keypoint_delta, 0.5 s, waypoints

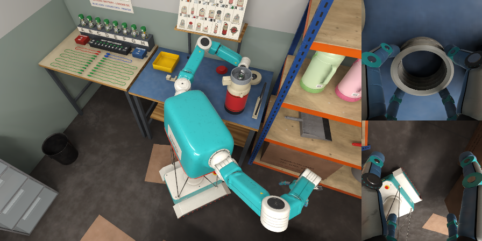R 500 1190 333, 1 100 -2, -76 0 -65, 126, tips 0 -72 124, 72 0 123, 0 73 123, -73 0 123. L 343 1219 1109, -1 100 -1, 52 0 -85, 83, tips 0 50 123, 49 0 123, 0 -47 123, -48 0 123. Base. Camera 2019, -5 82 56, 100 6 0

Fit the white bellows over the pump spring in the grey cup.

R500500500500500500500500500t500500500i500500500m500500500r500500500 L493301510489500512511500490t500495500i490500499m500507499r508500500 B500500500
